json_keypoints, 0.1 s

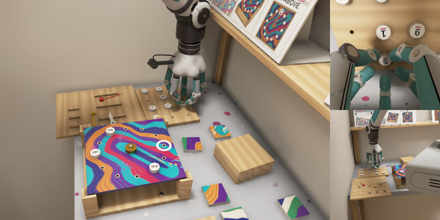R 632 -330 45, 0 0 -100, 95 -33 0, 32, tips 0 -24 147, 23 -8 146, 14 20 146, -14 20 146, -23 -7 146. Base. Camera -54 -497 510, 77 25 -59, 35 -94 5
{"arm": {"points": [632.2, -329.7, 165.2, 607.0, -321.1, 45.2, 656.6, -338.2, 45.1], "thumb": [0.0, -24.3, 146.6], "index": [22.8, -7.6, 146.1], "middle": [14.0, 19.8, 146.1], "ring": [-13.8, 19.6, 146.3], "little": [-23.0, -7.2, 146.4]}, "base": [0.0, 0.0, 0.000]}

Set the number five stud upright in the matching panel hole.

{"arm": {"points": [632.3, -329.4, 156.6, 609.5, -321.7, 36.7, 654.4, -337.1, 36.5], "thumb": [0.0, -21.3, 146.1], "index": [20.8, -6.6, 145.6], "middle": [13.0, 17.3, 145.6], "ring": [-12.4, 17.1, 145.8], "little": [-20.0, -6.2, 145.9]}, "base": [0.1, 0.0, 0.000]}
